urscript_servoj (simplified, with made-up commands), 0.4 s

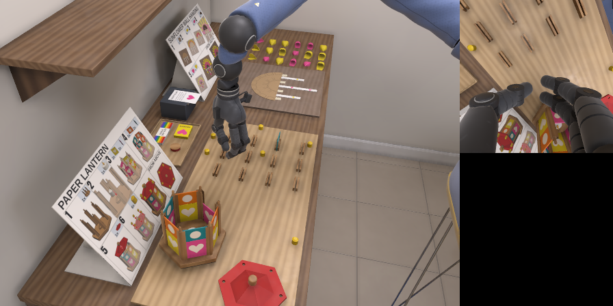R joints 113 30 -118 101 -69 19 16, 774 -141 984, -4 4 -100, -80 59 6, 12, tips 0 -18 177, 15 16 178, -15 17 179. Torso joints 686. Base. Camera 551 764 1742, 18 -75 -64, -97 -25 1
servoj([1.9689, 0.5261, -2.0616, 1.7679, -1.2032, 0.3277, 0.2775])
rq_move(235)
set_thumb([0.000, -0.018, 0.177])
set_index([0.015, 0.016, 0.178])
set_middle([-0.015, 0.017, 0.179])
set_torso([0.686])
set_base([0.000, 0.000, 0.0000])

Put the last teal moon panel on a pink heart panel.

servoj([2.0273, 0.6954, -2.1732, 1.8966, -1.1892, 0.2902, -0.0683])
set_thumb([0.000, -0.017, 0.177])
set_middle([-0.015, 0.016, 0.178])
set_base([0.000, 0.000, 0.0002])
